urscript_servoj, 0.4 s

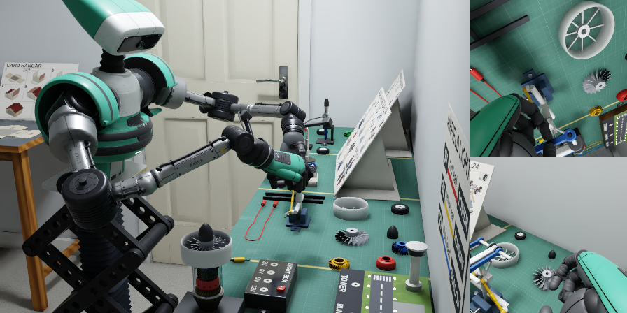R joints 54 53 -41 107 71 -56 35, 561 -127 152, -1 50 -87, 97 22 12, 11, tips 17 28 107, 17 66 108, 6 44 74, -10 40 66, -21 39 60. L joints 64 48 -58 95 106 -57 135, 562 44 150, 24 -97 2, 5 3 100, 0, tips 18 -36 106, 19 -55 108, 6 -45 62, -10 -43 56, -22 -42 51. Torso joints 232. Base. Camera 761 -1389 617, -25 92 -29, 97 25 -2
servoj([0.9470, 0.9189, -0.7141, 1.8649, 1.2466, -0.9741, 0.6037]) # right
rq_move(225) # right
set_thumb([0.017, 0.028, 0.107]) # right
set_index([0.017, 0.066, 0.108]) # right
set_middle([0.006, 0.044, 0.074]) # right
set_ring([-0.010, 0.040, 0.066]) # right
set_little([-0.021, 0.039, 0.060]) # right
servoj([1.1199, 0.8318, -1.0141, 1.6577, 1.8520, -0.9867, 2.3633]) # left
rq_move(255) # left
set_thumb([0.018, -0.036, 0.106]) # left
set_index([0.019, -0.055, 0.108]) # left
set_middle([0.006, -0.045, 0.062]) # left
set_ring([-0.010, -0.043, 0.056]) # left
set_little([-0.022, -0.042, 0.051]) # left
set_torso([0.232])
set_base([0.000, 0.000, 0.0000])

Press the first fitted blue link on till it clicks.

servoj([0.9471, 0.9182, -0.7141, 1.8628, 1.2477, -0.9736, 0.6020]) # right
set_index([0.017, 0.066, 0.109]) # right
servoj([1.1334, 0.7825, -1.0099, 1.5929, 1.8847, -1.0501, 2.2854]) # left
set_thumb([0.019, -0.040, 0.103]) # left
set_index([0.020, -0.051, 0.106]) # left
set_middle([0.006, -0.044, 0.063]) # left
set_ring([-0.010, -0.042, 0.056]) # left
set_base([0.000, 0.000, -0.0001])
